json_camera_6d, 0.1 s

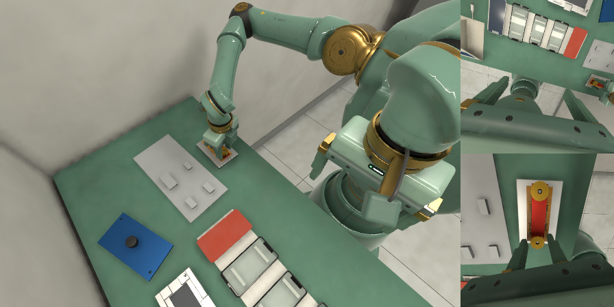R -21 -10 744, 5 57 82, 57 -69 45, 38. L 181 64 348, 5 57 82, -69 -57 44, 110. Base. Camera 657, -5 -57 -82
{"right": {"position": [-0.021, -0.010, 0.744], "rotation": [-0.823, -0.447, 0.352, 0.567, -0.693, 0.445], "gripper": 0.038}, "left": {"position": [0.181, 0.064, 0.348], "rotation": [-0.719, 0.590, -0.367, -0.693, -0.574, 0.436], "gripper": 0.110}, "base": [0.000, 0.000, 0.000]}

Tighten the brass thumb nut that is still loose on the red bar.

{"right": {"position": [-0.020, -0.010, 0.744], "rotation": [-0.991, -0.079, 0.107, 0.125, -0.821, 0.558], "gripper": 0.041}, "left": {"position": [0.181, 0.064, 0.348], "rotation": [-0.719, 0.590, -0.367, -0.693, -0.574, 0.436], "gripper": 0.110}, "base": [0.000, 0.000, 0.000]}
